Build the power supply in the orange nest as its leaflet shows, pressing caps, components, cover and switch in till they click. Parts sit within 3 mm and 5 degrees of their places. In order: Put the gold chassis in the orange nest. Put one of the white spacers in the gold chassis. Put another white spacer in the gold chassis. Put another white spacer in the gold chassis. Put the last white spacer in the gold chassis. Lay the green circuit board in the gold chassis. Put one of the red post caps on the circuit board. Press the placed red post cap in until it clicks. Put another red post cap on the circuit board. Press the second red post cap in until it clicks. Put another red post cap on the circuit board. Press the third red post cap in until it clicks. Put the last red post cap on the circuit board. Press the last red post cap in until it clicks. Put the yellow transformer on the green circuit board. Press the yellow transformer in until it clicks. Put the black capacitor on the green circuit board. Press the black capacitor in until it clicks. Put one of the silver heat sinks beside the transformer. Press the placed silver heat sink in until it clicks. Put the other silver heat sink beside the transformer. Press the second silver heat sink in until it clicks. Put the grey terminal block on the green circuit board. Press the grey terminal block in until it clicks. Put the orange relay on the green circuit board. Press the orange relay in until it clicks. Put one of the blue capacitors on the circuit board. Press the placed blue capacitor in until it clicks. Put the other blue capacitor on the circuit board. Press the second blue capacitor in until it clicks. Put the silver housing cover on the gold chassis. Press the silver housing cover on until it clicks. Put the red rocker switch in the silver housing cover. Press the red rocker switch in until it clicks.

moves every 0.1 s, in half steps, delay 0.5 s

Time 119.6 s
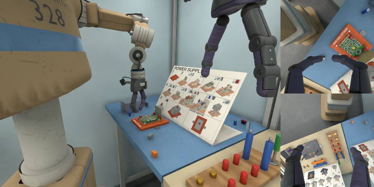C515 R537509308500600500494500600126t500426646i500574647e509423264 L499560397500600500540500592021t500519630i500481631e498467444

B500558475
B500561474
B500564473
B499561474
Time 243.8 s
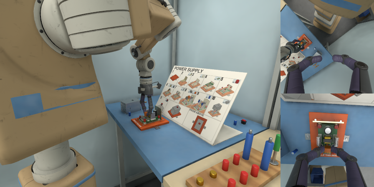C515 R507571420500600500545500411013t500486645i500516646e519476372 L446492421500600500402500518025t500521630i500480630e394425437

R499504497
R502502496
R500502496
R500502496500502500500
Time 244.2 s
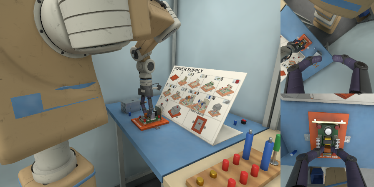C515 R507574420500600500545500411013t500485646i500515646e518478372 L446492421500600500402500518025t500521630i500480630e394425437

R499500497
hold
hold
R499498497t500506498i500491497
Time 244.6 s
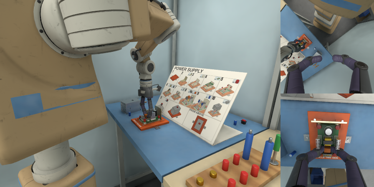C515 R507575420500600500545500411013t500485646i500515646e518478372 L446492421500600500402500518025t500521630i500480630e394425437

R499496497t500502499i500497499
Rt500499500i500501500
R500496496t500497500i500503500
R496486494t500497500
R495476491
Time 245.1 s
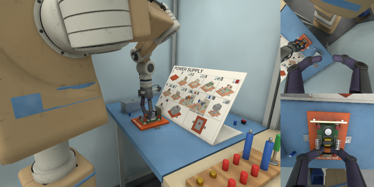C515 R507575420500600500544500410013t500485646i500515646e518479372 L446492421500600500402500518025t500521630i500480630e394425437

R495474491t500498500
R496480494t500505500i500496500
Rt500505500
hold
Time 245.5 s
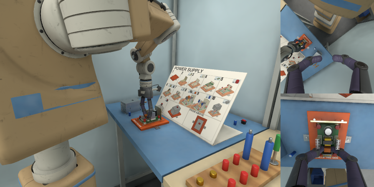C515 R507574420500600500544500410018t500483646i500518646e518478372 L446492421500600500402500518025t500521630i500480630e394425437

R500500496t500505500i500496500
Rt500505500i500496500
hold
Rt500505500i500496500
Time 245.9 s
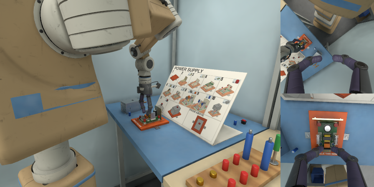C515 R506570419500600500544500410014t500485646i500516646e519475371 L446492421500600500402500518025t500521630i500480630e394425437

Rt500505500i500496500
hold
Ri500496500
Ri500496500
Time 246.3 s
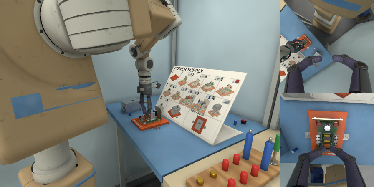C515 R506571419500600500544500410005t500490646i500512646e519475371 L446492421500600500402500518025t500521630i500480630e394425437

Ri500495500
Rt500504498i500496498
Rt500505498i500495497
R499500497i500495497
R499506497
R499510497
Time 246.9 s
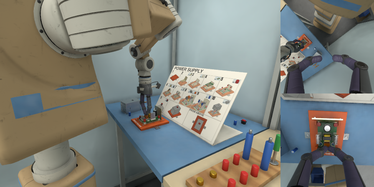C515 R506571419500600500544500410000t500494646i500508647e519475371 L446492421500600500402500518025t500521630i500480630e394425437

R500514496
R499520493t500519489i500471483
R499524493t500533475i500453461
R499528491t500539465i500446444
R499528491i500447446
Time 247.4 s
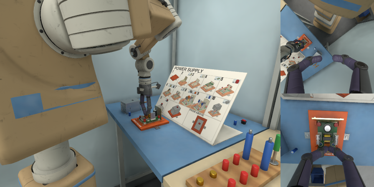C515 R506571419500600500544500410000t500496646i500508646e519476372 L446492421500600500402500518025t500521630i500480630e394425437

Rt500537468i500447447
Ri500447448
hold
Rt500496503i500498502
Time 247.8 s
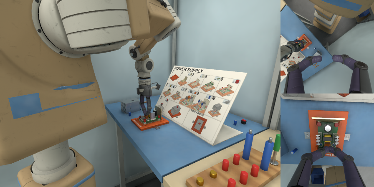C515 R506572419501600501544500410000t500499643i500507644e519477372 L445492421500600500402500518025t500521630i500480630e394425438

R499524491t500486503i500507502
R500508494
R499490497
R494478500t500489504i500507503
R486474496t500488502i500508501
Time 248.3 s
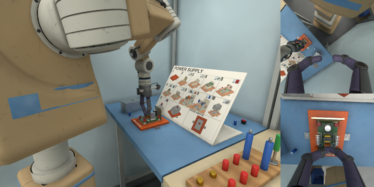C515 R506572419501600501544500410000t500499643i500507644e519477372 L445492421500600500402500518025t500521630i500480630e394426438

R470478489t500493501
R456482486t500496500
R459490489
R472494495
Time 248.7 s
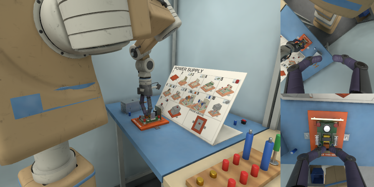C515 R506571419500600500544500410011t500486646i500514646e519475372 L446492422500600500402500518025t500521630i500480630e394426437

R486498496
hold
hold
hold
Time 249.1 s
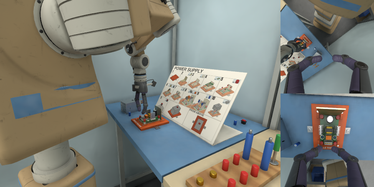C515 R499567418500600500544500410024t500479646i500519646e517473372 L446492421500600500402500518025t500521630i500480630e394425437

Rt500498501i500503501
Rt500485504i500516504
Rt500468504i500535504
Rt500454500i500547500
Rt500464497i500541497
Rt500475495
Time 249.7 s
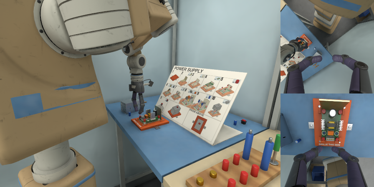C515 R497567417500600500544500410024t500479646i500520646e516473372 L446492421500600500402500518025t500521630i500480630e394425437

Ri500511497
hold
hold
hold
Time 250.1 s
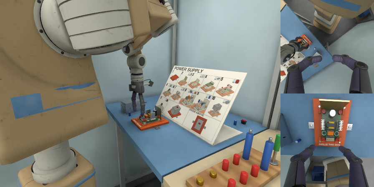C515 R497567418500600500544500410098t500442650i500557651e516473372 L446492421500600500402500518025t500521630i500480630e394425437

R499492497 L500494496
R499478497e502488501 L500480496e503484499
R500462496e503476499 L499462497e503466499
R499452497e503466499 L499452497e503456499
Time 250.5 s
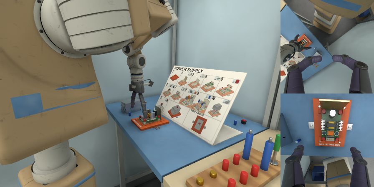C515 R497567418500600500544500410126t500425646i500574647e516473372 L446492421500600500402500518025t500521630i500480630e394425437

R500452496e502466501 L500452496e503456497
R500460496e502472501 L500460496e504460502
R502474496e502484501 L502474496e504472506
L501490498
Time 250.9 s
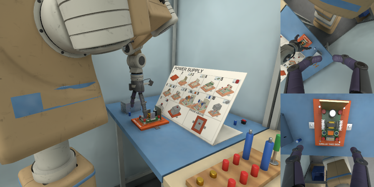C515 R497566418500600500544500410126t500425646i500574647e516472372 L446490421500600500402500518025t500521630i500480630e394424437

hold
hold
hold
hold
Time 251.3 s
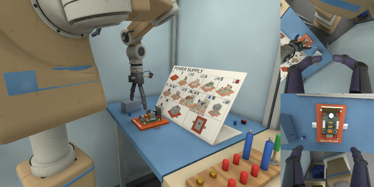C515 R497556417500600500544500410126t500425646i500574647e517464372 L446480421500600500402500518025t500521630i500480630e394413437

B500500503
B501499512
B503498526
B505497540
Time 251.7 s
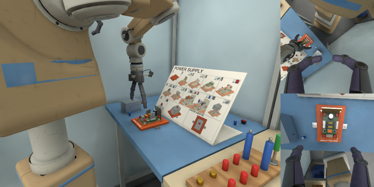C515 R497556417500600500544500410126t500425646i500574647e517464372 L446480421500600500402500518025t500521630i500480630e394413437

B506496551
B507495561
B508495569
B508495573
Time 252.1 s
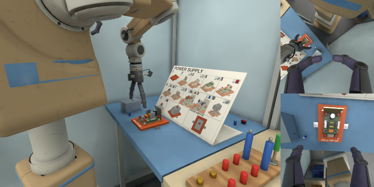C515 R495555420500600500548500412126t500425646i500574647e517464375 L444480422500600500401500514025t500521630i500480630e391413436

B509495576
B509494577
B509495573
B508495569
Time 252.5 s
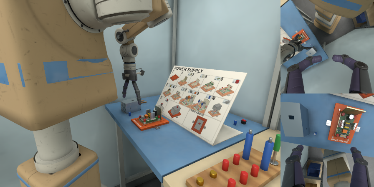C515 R485555431500600500562500422126t500425646i500574647e514464391 L434480424500600500400500497025t500521630i500480630e380413429

B507496560
B505496549
B504497539
B503498526
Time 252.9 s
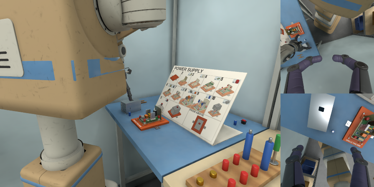C515 R470555443500600500578500437126t500425646i500574647e507464410 L421480425500600500403500475025t500521630i500480630e367413418

B502499512
hold
hold
hold
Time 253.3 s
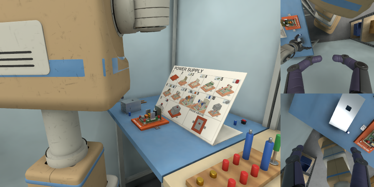C515 R457555449500600500586500450126t500425646i500574647e499464422 L412480424500600500408500461025t500521630i500480630e360413408

hold
L502498496
hold
hold
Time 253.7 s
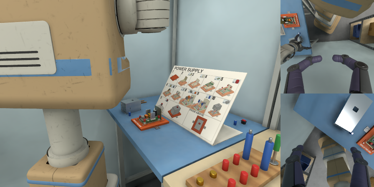C515 R456555450500600500588500452126t500425646i500574647e498464424 L411480424500600500409500459025t500521630i500480630e359413407

R514502502500518500500t500511500i500489500
R527508503500536500500t500513500i500488500
R538514498500556500500i500489500
R544516493500570500500t500508499i500490499e543512507
R545512486500578500500t500507500i500490500e548506505
R542508478500578500500t500506500i500490499e545496502
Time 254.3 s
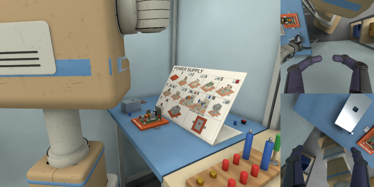C515 R457556450500600500585500447126t500427646i500572647e499465424 L411480424500600500409500459025t500521630i500480630e360413407

R538502472500582500500t500506500i500489500e541500500
R535496473500582500500t500506500i500489498e538496498
R534498471500582500500t500507500i500488493e542500498
R536498472500578500500t500508500i500488488e536500496
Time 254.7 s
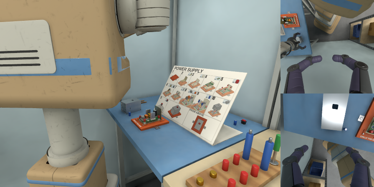C515 R465559450500600500552500415099t500441646i500557647e508467425 L412480424500600500409500459025t500521630i500480630e359413407

R537498474500578500500t500508499i500487486e539492495
R539504479498578499500t500508496i500489490e535500495
R538516492498578499500t500508492i500489494e534518497
R533532505500572500500t500509489i500490498
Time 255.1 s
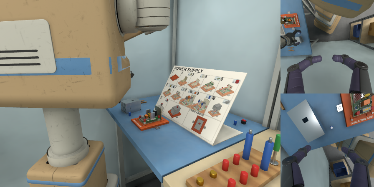C515 R473560444500600500495500400078t500449646i500543645e517467425 L411480424500600500409500459025t500521630i500480630e359413407

R524548510500550500500t500511488i500489500
R515556511500526500500t500510491i500495500
R507546505500510500500t500508495i500495500
R500530500t500506499
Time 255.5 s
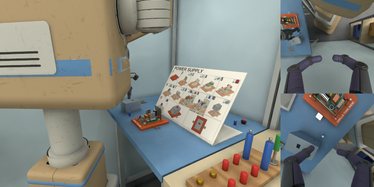C515 R481561440500600500441500419053t500459642i500529631e525467424 L412480424500600500409500459025t500521630i500480630e359413407

R498510499t500505500
R499502497t500507500
Rt500506498i500496498
Rt500513494i500483490
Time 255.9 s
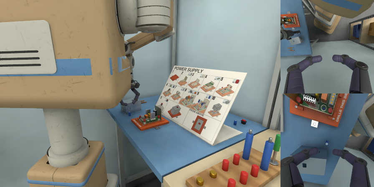C515 R484572443500600500423500436032t500471630i500520631e526476423 L412480424500600500409500459025t500521630i500480630e359413407

Rt500501499i500496498
Rt500509496i500487493
Rt500496504i500510506
hold
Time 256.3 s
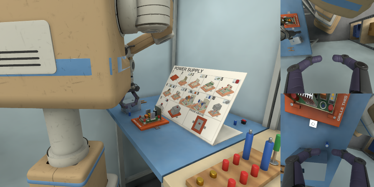C515 R484574443500600500423500436022t500479630i500518630e526477423 L412480424500600500409500459025t500521630i500480630e359413407

R498498499
Rt500498501
Ri500502500
hold
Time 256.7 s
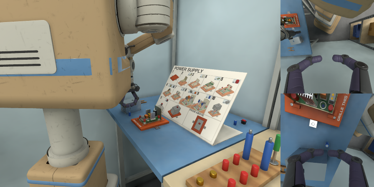C515 R484574443500600500423500436004t500486627i500507625e526477423 L412480424500600500409500459025t500521630i500480630e359413407

hold
hold
hold
hold
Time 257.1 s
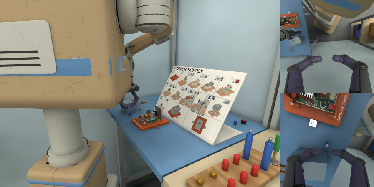C515 R484574443500600500423500436020t500481630i500518630e526477424 L412480424500600500409500459025t500521630i500480630e359413407

hold
R502502496
R502510496
R502518496
R501522498
R501522498
R499518497t500506500i500495500
R499512497
R499508497
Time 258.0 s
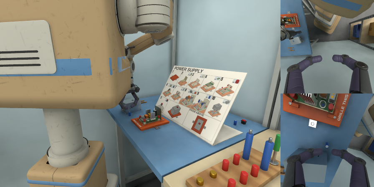C515 R484577443500600500423500436020t500481630i500518630e526479423 L412480424500600500409500459025t500521630i500480630e359413407

Rt500503500i500495500
Rt500503500i500495500
Ri500495500
Rt500499500i500499500
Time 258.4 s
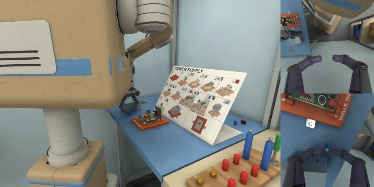C515 R484581443500600500423500436013t500485630i500515631e525482423 L412480424500600500409500459025t500521630i500480630e359413407

Rt500501498i500497497
Rt500502498i500495497
Rt500504498
Ri500494497
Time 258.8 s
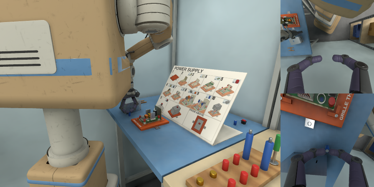C515 R484582443500600500423500436006t500488630i500511631e524482423 L412480424500600500409500459025t500521630i500480630e359413407

Ri500493497
Rt500505497i500492496
hold
R501492498
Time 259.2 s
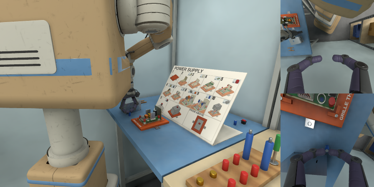C515 R484582443500600500423500436006t500488630i500510630e525482423 L412480424500600500409500459025t500521630i500480630e359413407

R501484498500502500500
R502470496500512500500
R505462493500526500500
R514458487500550500500
R524460480500570500500e536484491
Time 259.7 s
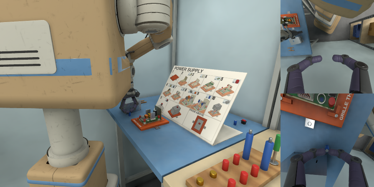C515 R484581443500600500423500436006t500488630i500510630e525482423 L412480424500600500409500459025t500521630i500480630e359413407

R529468473500580500500e536490491
R529478471500582500500e532488492
R528484469500584500500e530486491
R529486467500584500500e531492489
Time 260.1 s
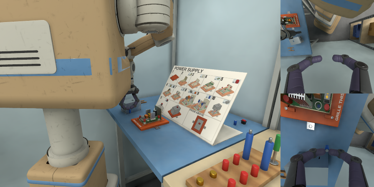C515 R485574442500600500412500452006t500488630i500510630e528479423 L412480424500600500409500459025t500521630i500480630e359413407

R529490467497582501500e534490486
R531490467497584501500e531488487
R534492466500584500500e532494485
R534494465500580500500
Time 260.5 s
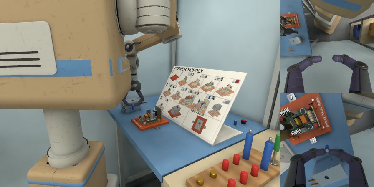C515 R491569436500600501401500510006t500488630i500510630e536476420 L412480424500600500409500459025t500521630i500480630e360413407

R533500468500570500500
R529508473498556499500
R518514484498532499500
R505518493
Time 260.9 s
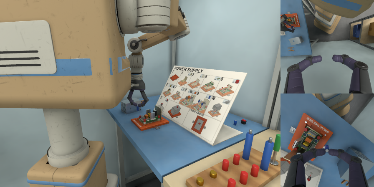C515 R497568430500600500419500559006t500488630i500510630e541474418 L412480424500600500409500459025t500521630i500480630e359413407

R499512497
hold
hold
hold
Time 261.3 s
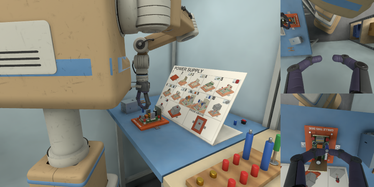C515 R504570424500600500455500589006t500488630i500510630e550477413 L412480424500600500409500459025t500521630i500480630e359413407

hold
hold
hold
hold
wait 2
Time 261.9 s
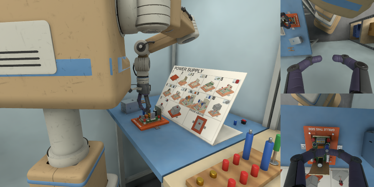C515 R504571424500600500455500589006t500488630i500510630e549478413 L412480424500600500409500459025t500521630i500480630e360413407

hold
R500504500
R499510502
R498510499
R498506499
R498504499
R499504497
R499504497
R499502497
R499500497
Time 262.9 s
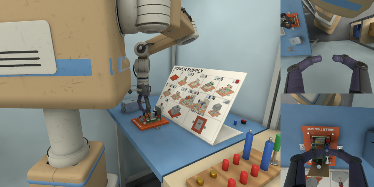C515 R504574424500600500455500589006t500488630i500510630e549479414 L412480424500600500409500459025t500521630i500480630e359413407

hold
hold
Rt500503499i500495498
R499498497t500500501i500499500
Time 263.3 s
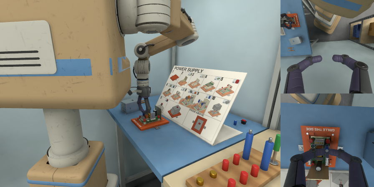C515 R504575425500600500455500589006t500488630i500511630e549480414 L412480424500600500409500459025t500521630i500480630e359413407

Rt500498500i500502500
R499498497t500495500i500505500
R499494497
R499488497t500497500i500504500
R499488497
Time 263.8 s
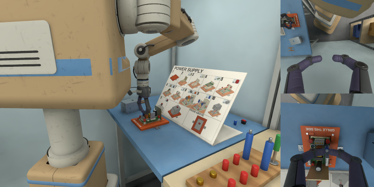C515 R504575425500600500455500589006t500488630i500511630e549480414 L412480424500600500409500459025t500521630i500480630e360413407

R499490497t500507500i500495500
Ri500495500
R499498497i500495500
Rt500504500i500495500
